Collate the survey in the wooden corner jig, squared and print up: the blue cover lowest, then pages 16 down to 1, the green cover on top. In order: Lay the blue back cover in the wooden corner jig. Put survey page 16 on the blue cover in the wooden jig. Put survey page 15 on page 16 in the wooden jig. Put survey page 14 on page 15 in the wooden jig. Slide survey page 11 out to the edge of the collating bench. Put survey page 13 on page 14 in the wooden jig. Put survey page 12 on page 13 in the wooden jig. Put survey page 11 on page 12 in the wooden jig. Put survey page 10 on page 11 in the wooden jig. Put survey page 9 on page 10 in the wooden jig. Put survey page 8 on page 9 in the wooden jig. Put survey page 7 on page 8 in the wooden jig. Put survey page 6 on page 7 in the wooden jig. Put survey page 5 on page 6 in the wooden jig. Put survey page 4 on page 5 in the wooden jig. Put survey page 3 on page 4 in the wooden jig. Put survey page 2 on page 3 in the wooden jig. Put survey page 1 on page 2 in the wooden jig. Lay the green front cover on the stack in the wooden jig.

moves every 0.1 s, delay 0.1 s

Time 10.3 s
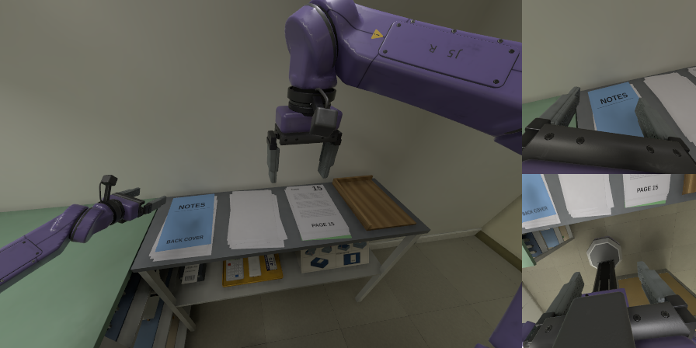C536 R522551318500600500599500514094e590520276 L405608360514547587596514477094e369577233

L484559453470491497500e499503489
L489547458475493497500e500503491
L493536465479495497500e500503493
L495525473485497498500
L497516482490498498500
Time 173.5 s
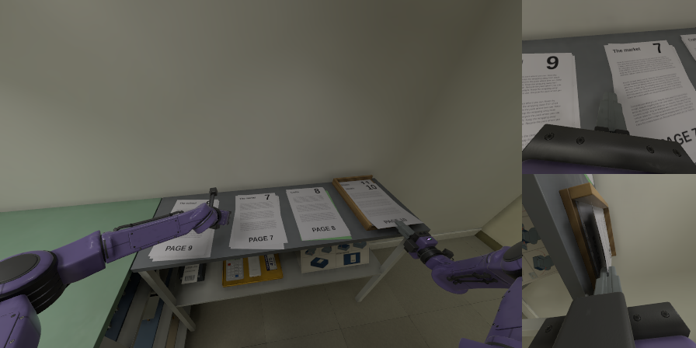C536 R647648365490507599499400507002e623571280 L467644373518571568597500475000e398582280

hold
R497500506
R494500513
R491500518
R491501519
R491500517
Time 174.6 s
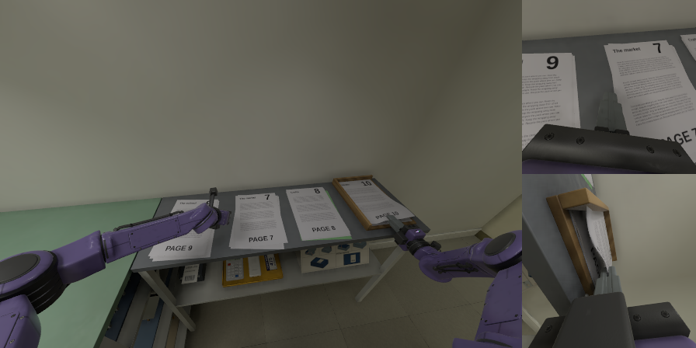C536 R643648373490507599499400507002e620573284 L467644373518571568597500475000e398582280

hold
hold
R501500500
hold
R501500497
R501500493
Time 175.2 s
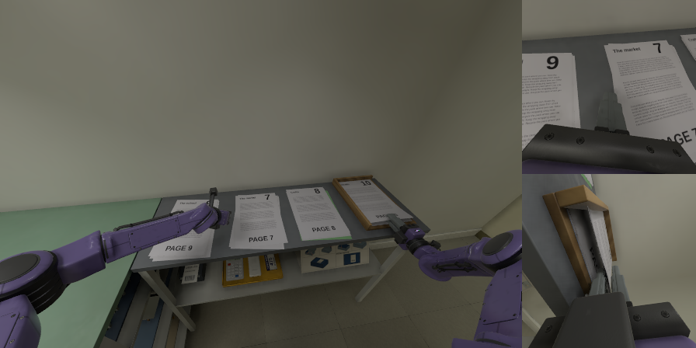C536 R643648373490507599499400507013e620573285 L467644373518571568597500475000e398582280

R501500490
R501500489
R501500488
R502500487
R502500482
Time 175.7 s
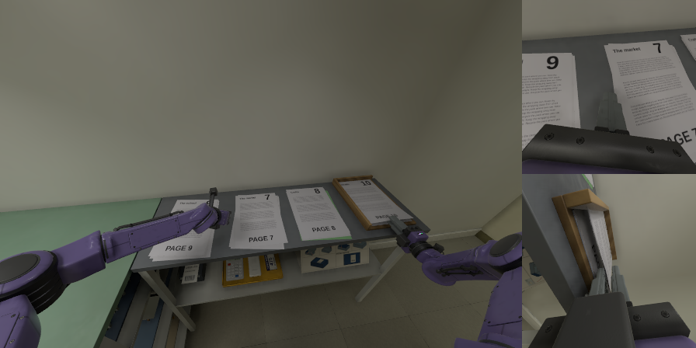C536 R644648370490507599499400507013e621572283 L467644373518571568597500475000e398582280

R503499478
R502499481e508495488
hold
hold
hold
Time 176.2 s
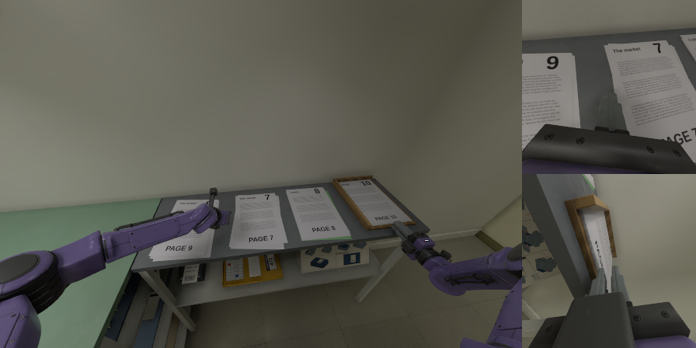C536 R645648364490507599499400507013e623570280 L467644374518571568597500475000e398583281

hold
R488500485499500508500 L483497488499499500500
R473499471497500517504 L467493476498498501500
R454500464495499528500 L453490465497497501500
R440499467493498536509 L448490460496497501500
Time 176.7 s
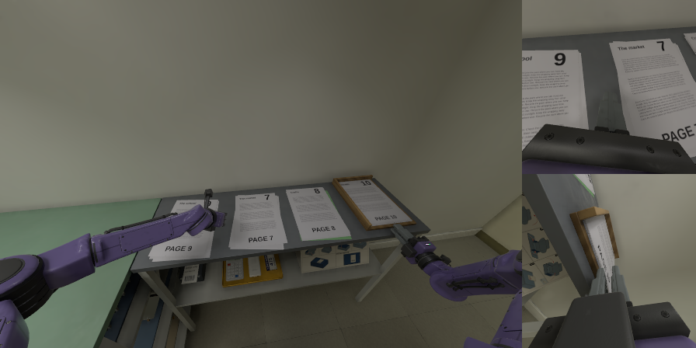C536 R640649358489508599509401509017e624568277 L461644369517572567597500476000e394582277

R432500472492498541500 L445492460495497501500e460491456
R429502477490498543505 L445495461495497501500e463493453
R428503479489498544500 L444497463495497501500e466495451
R426503480488498543505 L444499463495497501500e470496450
R425504480487498542500 L442502463495496501500
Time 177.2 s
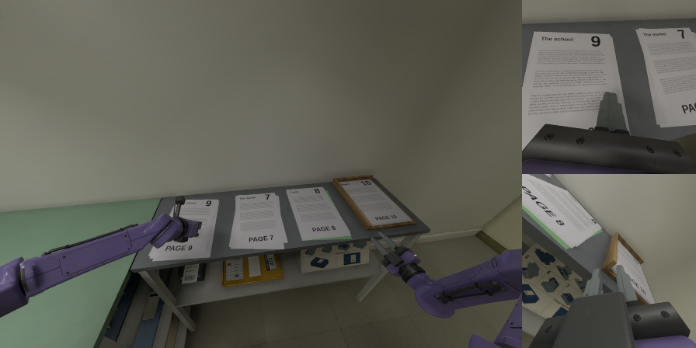C536 R615649348482511598558421520032e622561278 L440640355513576564598500480000e380578261

R423505481485498541505 L441506464495496501500
R423506483484498539500 L441509466495496501500
R423507485482497538505 L441512468495497500500
R424509486481497536500e495505509 L441516469495497500500
R423509487479497534505e494508510 L444519472496497500500
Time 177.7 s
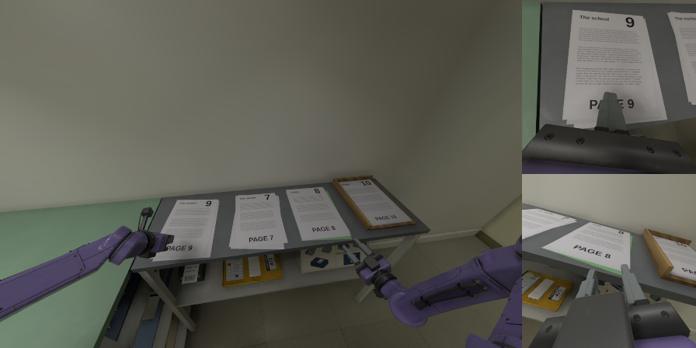C536 R585651342472519594589467532042e621560280 L417643342509580559599500484000e371577241

R423511487478498532500e492509514 L458522480497497501500
R423511488477498530505 L474522489
R423512489476498528500 L488517497
R423513490475499527504
R423513490475501525500
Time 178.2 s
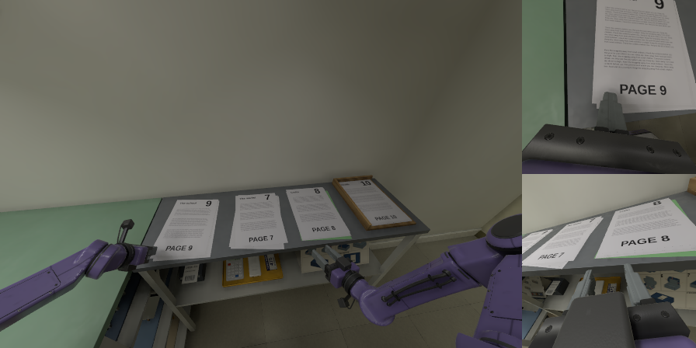C536 R556655338460531587592516536056e617563286 L404651336507582557599500487000e369579231

R424512489476503524505
R424510488478506522500 L500500499
R424509487479508522504
R425508487480510521500
R425507487481511521505
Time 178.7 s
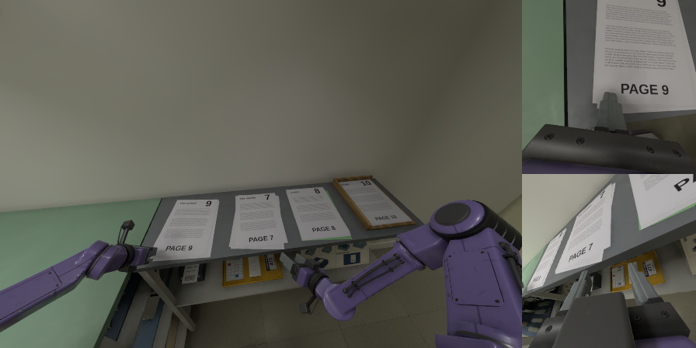C536 R527660334454542579583553520065e604569299 L404651336507582557599500487000e369579231

R426506487482513520500
R426505486484515520504
R427504486486517520500e443537517
R427503485488519520504e439540512
R428502485489520520500e437539507
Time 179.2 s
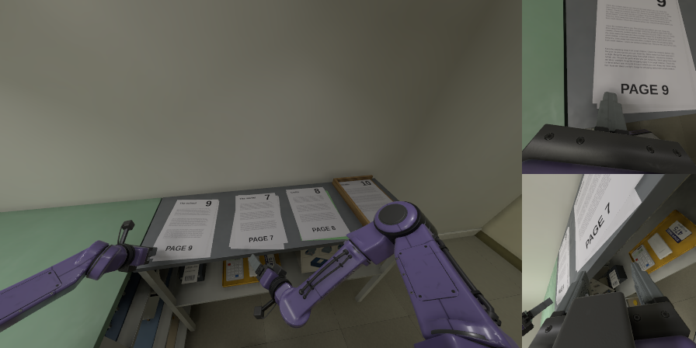C536 R498662330457546578566575492078e584580309 L404651336507582557599501487000e369579231

R429501485490521520504e433538501
R429501486491522520500e432537495
R429501488492522520505e432537488
R428501491493521520500e433536482
R429502496494520519504e436534476
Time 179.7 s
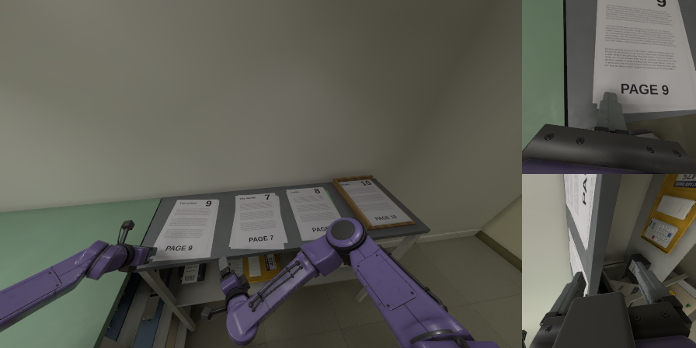C536 R471663325468546583538586466087e558595310 L404651336507582557599501487000e369579231

R433503509495517517500e444530474
R441504523497514513500e454525474
R456504530
R472504530499504504500
R485502521
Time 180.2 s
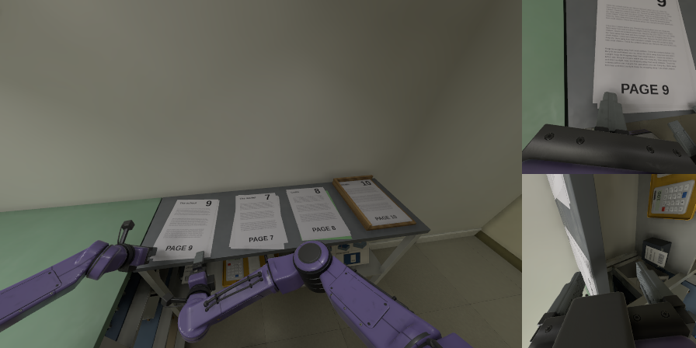C536 R447664331477546586513589456091e537606300 L404651336507582557599500487000e369579231

R494501513
hold
hold
hold
hold
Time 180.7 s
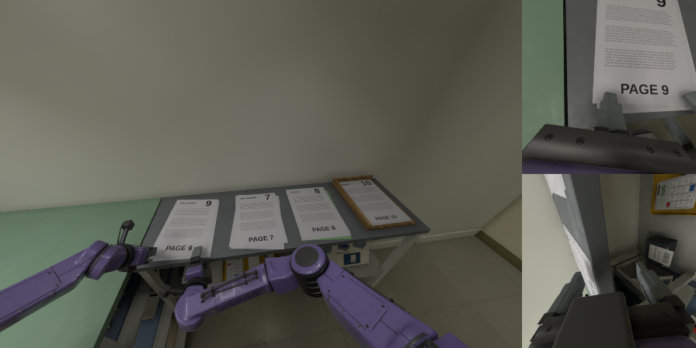C536 R445664335477546586512589456091e534608299 L404651336507582557599500487000e369579231

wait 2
R500504500 L500505500
R500508500 L500511500
R500511499 L500516500
R500510499 L500517500
L501512500
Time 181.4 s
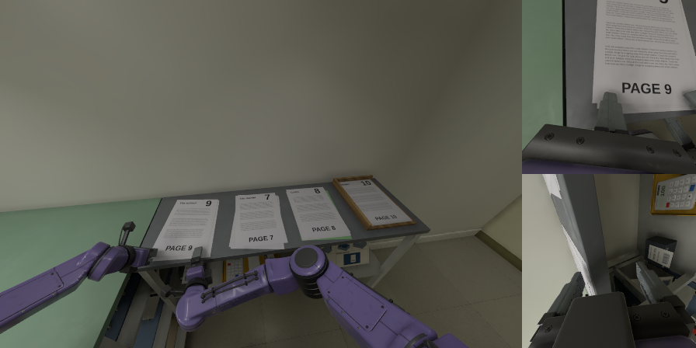C536 R445666335477546586512589456091e534608298 L404654336507582557599500487000e369579232

R503503500 L501508499
R515502503
R529502506
R543502509e539495518
R549502510e544495517
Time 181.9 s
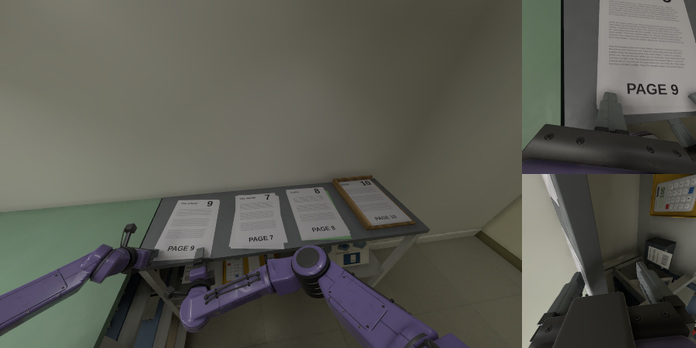C536 R448667336476545586512589457091e537609300 L404655337507581558599501487000e369580234

R537502508e533496512
R520502505 L500506499
R507498503 L500499499498500499500
R500495502 L499491503
R491494501 L497488520
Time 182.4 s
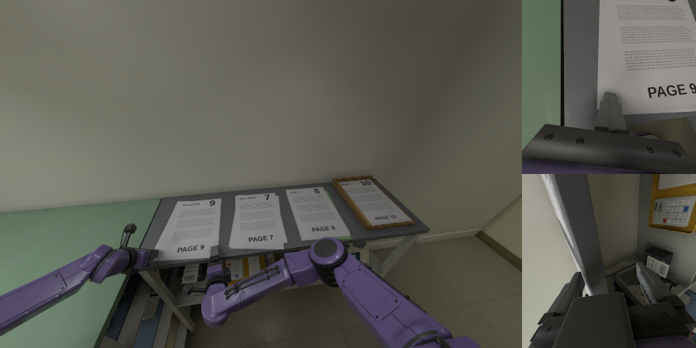C536 R459667337476545586512589456091e547607304 L404655336507581558599501487000e369580233

R481495500 L495487540
R473498498 L494491555
R468500499 L493495563e516501552
R467500499 L493499566
R467500499 L493501564
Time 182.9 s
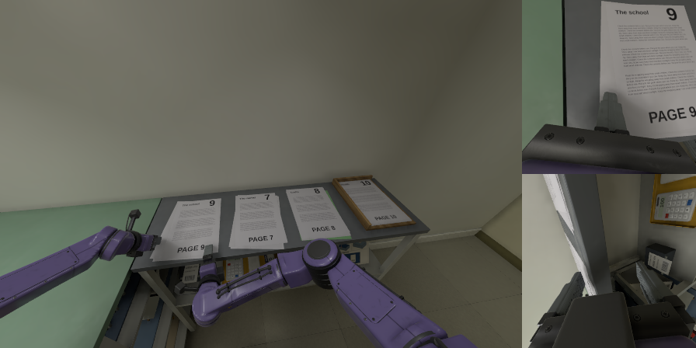C536 R453666337477546586513589456091e541607302 L402652350507582557599500487000e372578244

R467499498 L495501554
R469500498 L496502541
R477501498 L498503526
R487503498 L498506513
R495505499 L499511505
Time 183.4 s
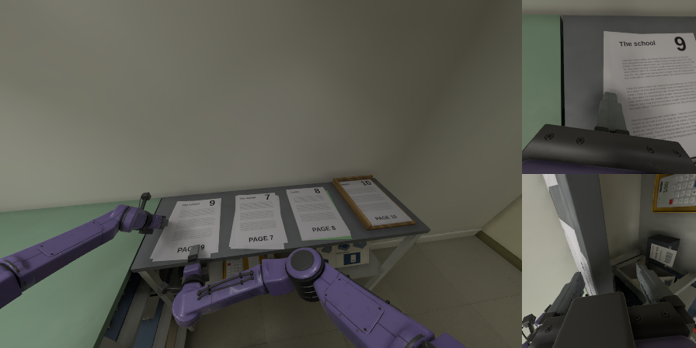C536 R441666337477546586512589456091e531609296 L400652369508582556599500487000e380580261

R498506500 L500514501
L500512500
R501503499
R506503492
R511503484e510503504
